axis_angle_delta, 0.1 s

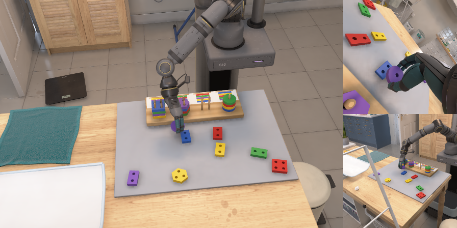R 512 -269 819, 0 0 -100, 99 14 0, 46, tips 13 9 104, 18 67 105, 3 67 105. Base. Camera 1454 -322 1813, -71 2 -70, 8 100 -5

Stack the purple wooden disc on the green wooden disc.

position: -2.4 4.9 2.6; rotation: 0.04 0.04 1.00 9.0; gripper: 3.1; thumb: 0.1 1.4 -0.2; index: -0.1 -0.9 -0.1; middle: 0.0 -0.6 -0.1
base: 0.0 0.0 0.0
